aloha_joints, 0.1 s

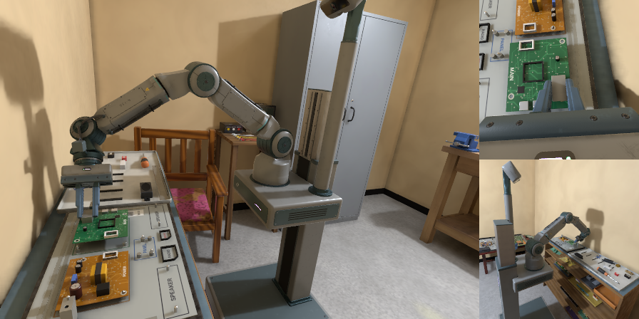R joints -9 51 -6 73 -129 -64 -112, 684 204 64, -1 64 -77, 100 1 -1, 21. Torso joints 482. Base. Camera 574 871 417, -38 -88 -30, -93 37 9
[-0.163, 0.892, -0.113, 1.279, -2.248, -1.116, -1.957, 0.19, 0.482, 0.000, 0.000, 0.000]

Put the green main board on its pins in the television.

[-0.162, 0.897, -0.113, 1.271, -2.248, -1.126, -1.951, 0.09, 0.482, 0.000, 0.000, 0.000]
